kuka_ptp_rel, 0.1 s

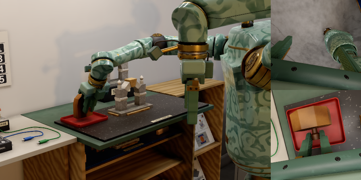R joints 105 10 -102 65 -139 100 66, 672 -113 63, 32 -26 -91, -64 -77 0, 19. L joints 39 132 -22 125 155 -94 41, 320 440 229, 0 0 -100, 0 -100 0, 110. Torso joints 231. Base. Camera 378 1256 468, 8 -97 -23, -100 -8 0

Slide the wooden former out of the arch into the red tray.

R: PTP_REL {A1 -0.28, A2 -0.07, A3 -0.03, A4 -0.23, A5 -0.07, A6 -0.28, A7 0.07}
R: GRIP(11.0)
